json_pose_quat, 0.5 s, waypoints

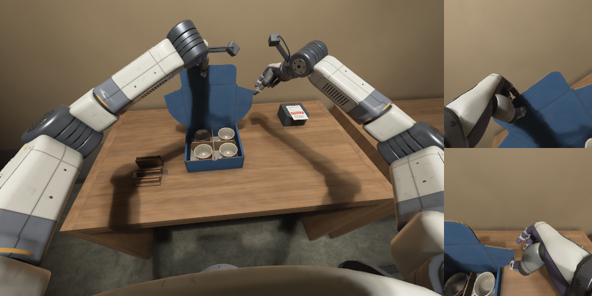R 704 -206 1047, 18 53 -83, 95 -33 0, 26, tips 15 18 124, 15 75 125, 6 44 75, -10 40 66, -21 39 60. L 712 -4 1122, 43 -3 -90, -90 7 -44, 8, tips 15 -30 124, 16 -63 125, 6 -43 75, -10 -40 66, -21 -39 60. Base. Camera 127 -8 1377, 65 -7 -76, -10 -99 0
{"right": {"position": [0.704, -0.206, 1.047], "rotation": [0.170, -0.779, -0.555, -0.237], "gripper": 0.026, "thumb": [0.015, 0.018, 0.124], "index": [0.015, 0.075, 0.125], "middle": [0.006, 0.044, 0.075], "ring": [-0.010, 0.040, 0.066], "little": [-0.021, 0.039, 0.060]}, "left": {"position": [0.712, -0.004, 1.122], "rotation": [0.153, -0.661, 0.716, -0.163], "gripper": 0.008, "thumb": [0.015, -0.030, 0.124], "index": [0.016, -0.063, 0.125], "middle": [0.006, -0.043, 0.075], "ring": [-0.010, -0.040, 0.066], "little": [-0.021, -0.039, 0.060]}, "base": [0.000, 0.000, 0.000]}

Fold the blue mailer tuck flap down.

{"right": {"position": [0.705, -0.206, 1.047], "rotation": [0.171, -0.779, -0.554, -0.238], "middle": [0.006, 0.044, 0.074], "ring": [-0.010, 0.041, 0.066]}, "left": {"rotation": [0.154, -0.664, 0.713, -0.163], "gripper": 0.000, "thumb": [0.015, -0.037, 0.124], "index": [0.016, -0.053, 0.126]}}
